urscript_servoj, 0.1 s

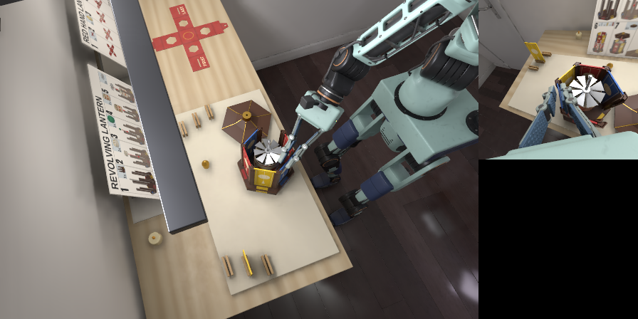R joints -38 14 -52 145 -72 -40 -138, 474 40 184, 62 34 -71, 49 -87 0, 13. Torso joints 405. Base. Camera 692 307 893, -12 -40 -91, -94 34 -3
servoj([-0.6546, 0.2515, -0.9148, 2.5232, -1.2628, -0.7001, -2.4054])
rq_move(231)
set_torso([0.405])
set_base([0.000, 0.000, 0.0000])

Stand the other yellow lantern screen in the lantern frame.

servoj([-0.6660, 0.2064, -0.9050, 2.4687, -1.4026, -0.6599, -2.2822])
set_base([0.000, 0.000, 0.0002])
